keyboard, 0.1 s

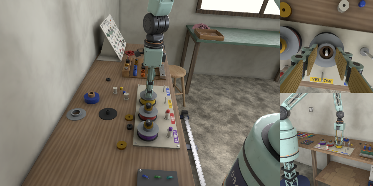R 79 526 833, 0 100 0, 3 0 100, 45. Base. Camera 610, 3 55 84, 100 -6 0

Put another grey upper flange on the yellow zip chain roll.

> f2 x8
